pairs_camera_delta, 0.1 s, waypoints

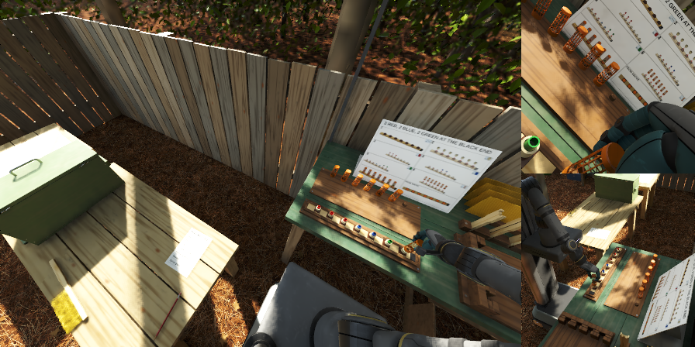R 538 246 597, 2 61 79, 52 -68 52, 17, tips 13 24 104, 20 54 105, 5 54 105. Base. Camera 725, 0 -64 -77

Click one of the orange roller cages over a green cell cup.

position x=+0 y=+5 z=+6 rotation rx=+0.1 ry=-0.2 rz=-0.7 grip=-14 thumb thumb_x=+2 thumb_y=+19 thumb_z=-6 index index_x=-2 index_y=-10 index_z=-3 middle middle_x=+0 middle_y=-9 middle_z=-4 | base forward=+0 left=+0 turn_left=+0.0
